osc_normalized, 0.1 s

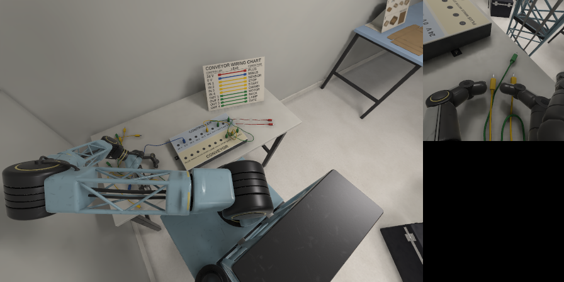R 500 174 27, -55 -47 -69, -71 70 9, 24, tips 0 -25 158, 30 125 157, 0 22 160, -30 125 156. Base. Head -37 58. Camera -4 162 970, 43 -32 -85, -60 -80 0

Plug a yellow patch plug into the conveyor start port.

[-0.002, -0.003, -0.017, 0.000, 0.000, 0.000, 0.69, 0.000, 0.000, 0.000, 0.000, 0.000, 0.000, 0.000, 0.000, 0.000, 0.000, 0.000, 0.000, 0.000, 0.000, 0.000, 0.000, 0.000]
